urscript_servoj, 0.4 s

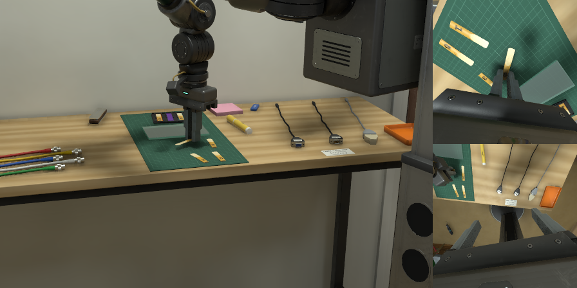R joints 121 5 -81 131 -77 30 -139, 315 -35 306, 0 0 -100, 0 -100 0, 110. L joints 95 23 -123 106 -59 -3 -87, 479 190 22, 0 0 -100, 98 20 0, 11. Torso joints 710. Base. Camera -847 1077 555, 77 -55 -33, -58 -81 1
servoj([2.1073, 0.0958, -1.4181, 2.2807, -1.3427, 0.5263, -2.4231]) # right
rq_move(0) # right
servoj([1.6662, 0.3976, -2.1531, 1.8548, -1.0226, -0.0599, -1.5223]) # left
rq_move(230) # left
set_torso([0.710])
set_base([0.000, 0.000, 0.0000])

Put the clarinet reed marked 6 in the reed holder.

servoj([1.6728, 0.4141, -2.0933, 1.8495, -1.0770, -0.0395, -1.1812]) # left
rq_move(236) # left
set_base([0.000, 0.000, 0.0001])
